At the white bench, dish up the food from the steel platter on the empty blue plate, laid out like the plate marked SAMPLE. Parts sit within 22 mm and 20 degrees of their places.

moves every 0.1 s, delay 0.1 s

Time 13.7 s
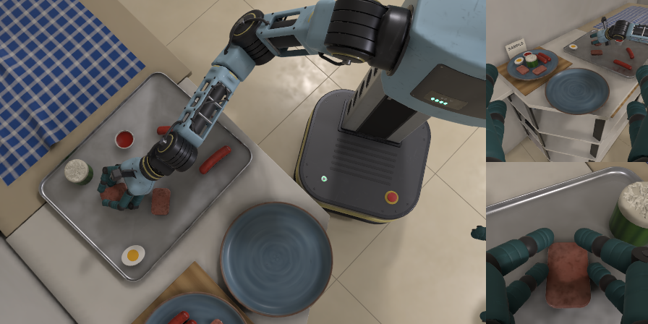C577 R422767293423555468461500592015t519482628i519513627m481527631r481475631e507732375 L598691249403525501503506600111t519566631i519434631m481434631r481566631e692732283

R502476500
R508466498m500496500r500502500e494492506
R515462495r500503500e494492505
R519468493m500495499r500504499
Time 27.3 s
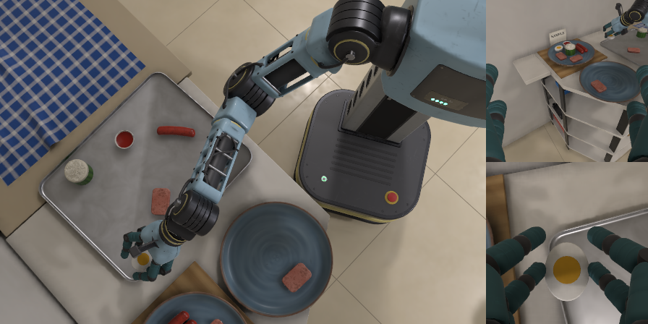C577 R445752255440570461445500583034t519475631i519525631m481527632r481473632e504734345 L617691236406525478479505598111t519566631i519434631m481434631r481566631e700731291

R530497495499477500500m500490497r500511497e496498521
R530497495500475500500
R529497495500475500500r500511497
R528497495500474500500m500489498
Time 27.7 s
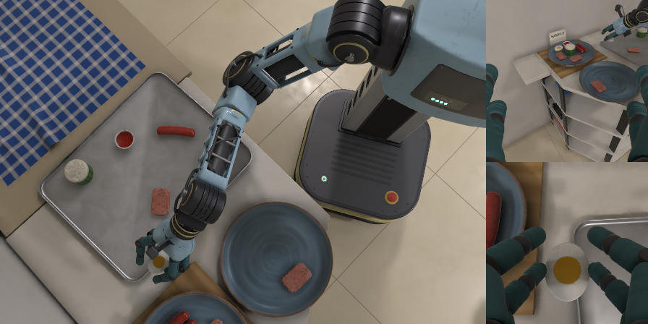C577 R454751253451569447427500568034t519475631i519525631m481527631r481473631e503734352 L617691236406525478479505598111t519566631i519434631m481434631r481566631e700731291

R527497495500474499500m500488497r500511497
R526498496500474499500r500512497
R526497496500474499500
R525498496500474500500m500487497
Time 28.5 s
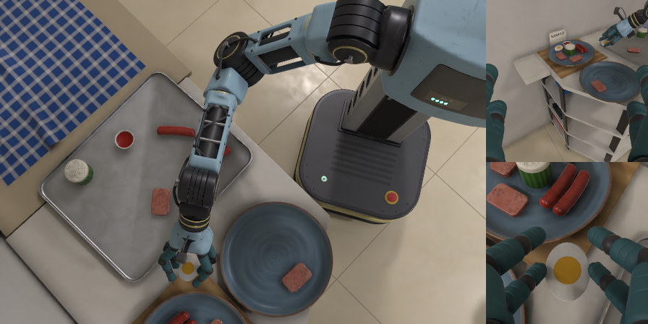C577 R471750249486569429402500519034t519475631i519525631m481527631r481473631e499729360 L617691236406525478479505598111t519566631i519434631m481434631r481566631e700731291

R523498495500474500500m500485497r500514497
R522498495500474500500
R523498495500474500500
R522498496500474500500m500485496r500515496
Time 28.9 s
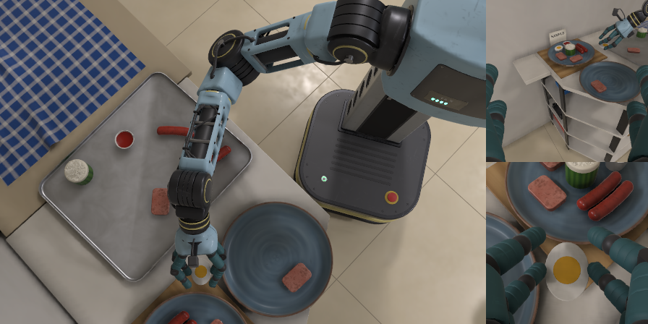C577 R478750247506569428400500491034t519475631i519525631m481527631r481473631e496726360 L617691236406525478479505598111t519566631i519434631m481434631r481566631e700731291

R523498496500474500500
R523499495500474500500r500516496
R523499495500474499500m500484496
R523500495500474499500r500517496
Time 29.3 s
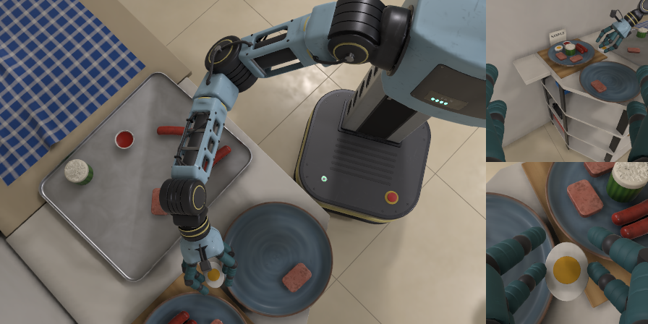C577 R486749246526570433407500464034t519475631i519525631m481526632r481473631e495724356 L617691236406525478479505598111t519566631i519434631m481434631r481566631e700731291

R524500495500474499500
R524500494499474500500m500484495r500517495
R525499494499474500500m500483495
R526500494500474500500r500518495
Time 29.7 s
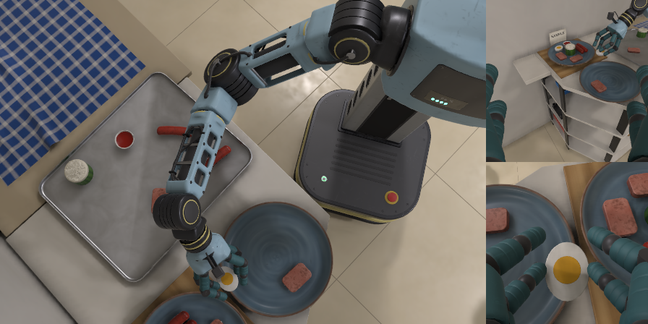C577 R493750244544569443420500439034t519475631i519525631m481527631r481473631e494724348 L617691236406525478479505598111t519566631i519434631m481434631r481566631e700731291

R527500494500475500500
R528500493500475500500
R529501493500475500500m500482495
R530502493500474500500r500519495
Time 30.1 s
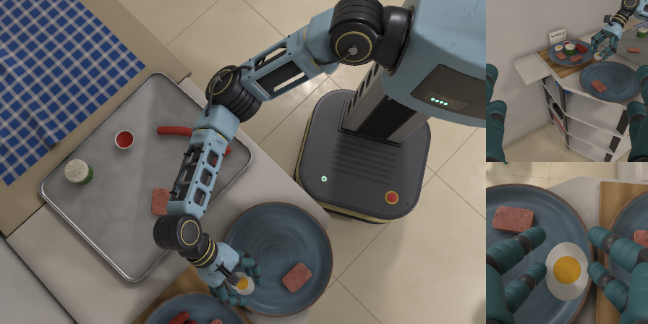C577 R502750242558569457440500420034t519475631i519525631m481526631r481473631e495723339 L617691236406525478479505598111t519566631i519434631m481434631r481566631e700731292

R531507492500474500500m500482494r500519494
R532514492500476501500
R528524494500481501500r500520494
R522532496m500481494
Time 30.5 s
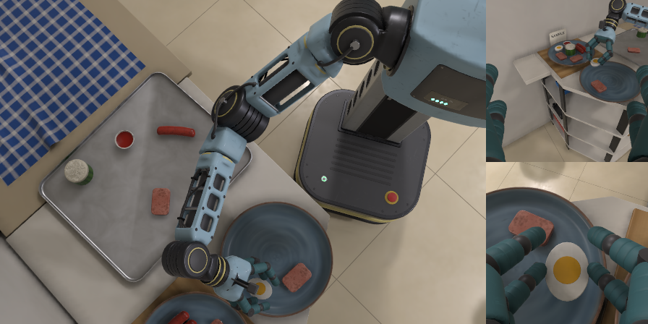C577 R512753240567569474464500407034t519475631i519525631m481526631r481473631e499722328 L617691236406525478479505598111t519566631i519434631m481434631r481566631e700731292

R514532498500494500500
R508527500
R503517500r500521494
Rm500480494
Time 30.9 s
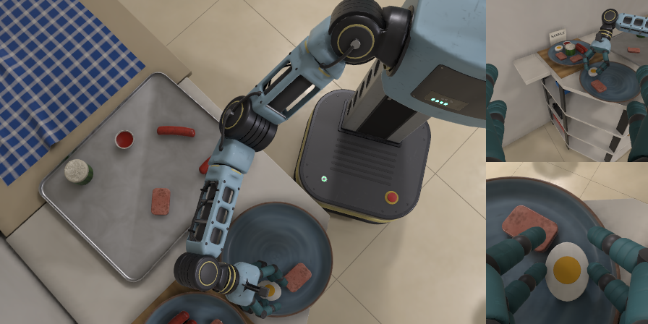C577 R516763239569569480472500404034t519475631i519525631m481526631r481473631e502723323 L617691236406525478479505598111t519566631i519434631m481434631r481566631e700731292

Rr500521493
hold
Rm500480493
Rm500479493r500522493
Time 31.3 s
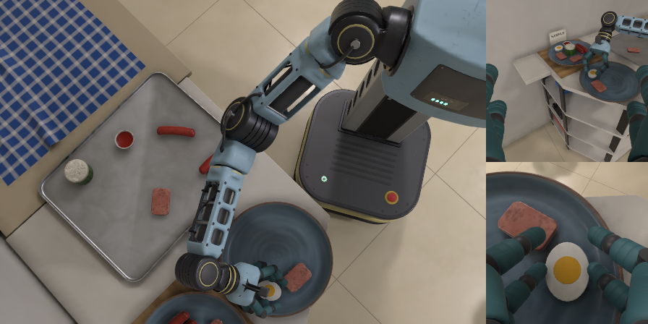C577 R516764239569569480472500404034t519475631i519525631m481526631r481474631e503724323 L617691236406525478479505598111t519566631i519434631m481434631r481566631e700731292

hold
hold
hold
R500499502m500478493
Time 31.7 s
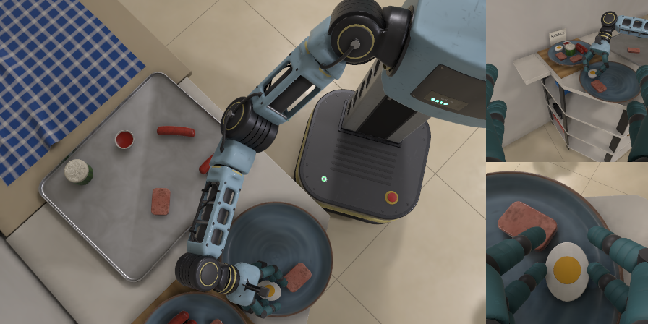C577 R516764239569569480471500404034t519475631i519525631m481526631r481474631e503724323 L617691236406525478479505598111t519566631i519434631m481434631r481566631e700731292

Rr500523493
Rr500523492
R500499501
hold
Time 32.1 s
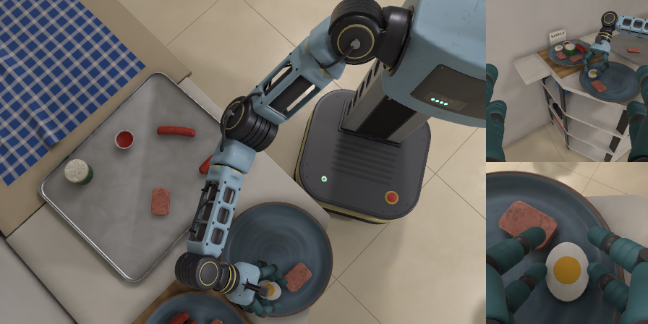C577 R516764239569569480471500404034t519475631i519525631m481526631r481474631e503724323 L617691236406525478479505598111t519566631i519434631m481434631r481566631e700731292

Rm500477493
Rm500477492r500524492
Rt500491500i500509500m500486495r500515495
Rm500487495r500513495
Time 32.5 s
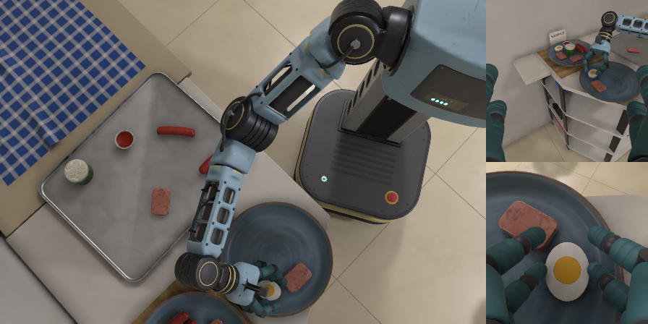C577 R516764239569569480471500404034t519475631i519525631m481526631r481474631e503724323 L617691236406525478479505598111t519566631i519434631m481434631r481566631e700731292

Rm500489496r500512495
Rm500490496r500511496
Rm500491497r500509497
Rm500492497r500508497
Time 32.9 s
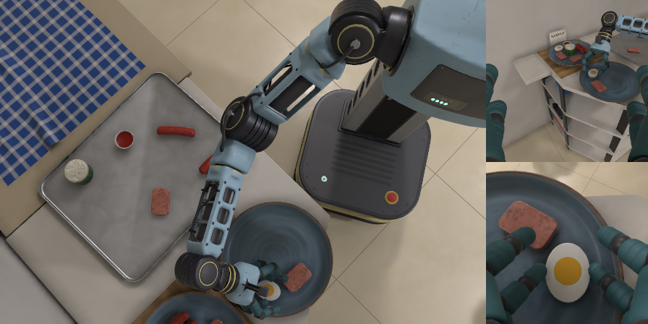C577 R516764239569569480471500404051t519466631i519533631m481528630r481474630e503724323 L617691236406525478479505598111t519566631i519434631m481434631r481566631e700731292

Rm500493498r500506498
Rm500494499r500505499
Rm500495499r500504499
Rm500496500r500503500
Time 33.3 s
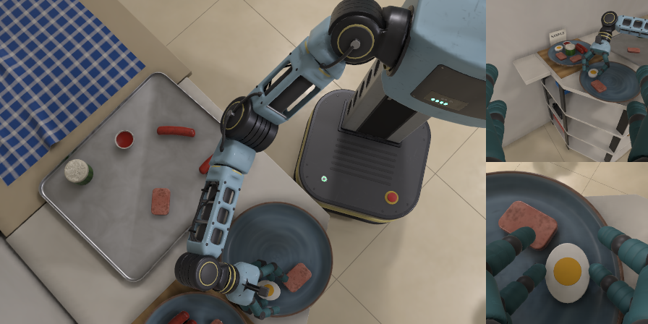C577 R516764239569569480471500404052t519466631i519534631m481528630r481473630e503724323 L617691236406525478479505598111t519566631i519434631m481434631r481566631e700731292

R501493501m500497500r500502500
R501482501m500499500r500501500
R499469502m500500501r500499500
R497458503m500501501
